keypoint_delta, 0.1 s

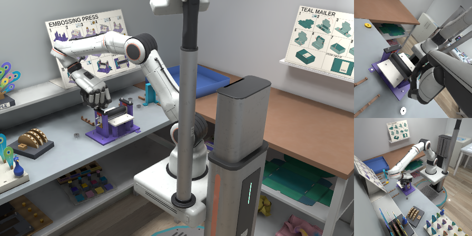R -345 755 1540, 0 100 0, 93 0 -37, 5, tips 19 47 154, 26 85 156, 10 62 91, -14 59 81, -31 59 74. Base. Camera 889, 1 46 89, 100 -2 0

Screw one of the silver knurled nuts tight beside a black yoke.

R500499500508499502491499495t507517492i502484492m500501499r499501499l500500499 B500500500
